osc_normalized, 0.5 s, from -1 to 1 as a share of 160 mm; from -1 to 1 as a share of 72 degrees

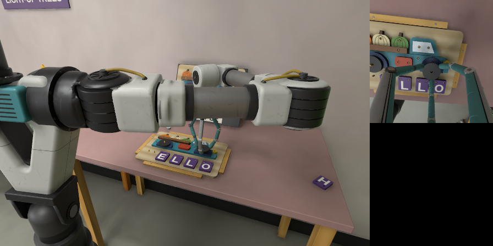R 387 -381 51, -1 0 -100, -59 -81 0, 47, tips 0 -29 199, 26 15 199, -26 16 199. Base. Camera -341 -427 546, 87 14 -47, 15 -99 -1

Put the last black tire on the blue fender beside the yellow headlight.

[-0.003, -0.003, -0.052, 0.000, 0.000, 0.000, 0.63, 0.000, 0.000, 0.000, 0.000, 0.000, 0.000, 0.000, 0.000, 0.000, 0.000, 0.000, 0.000]
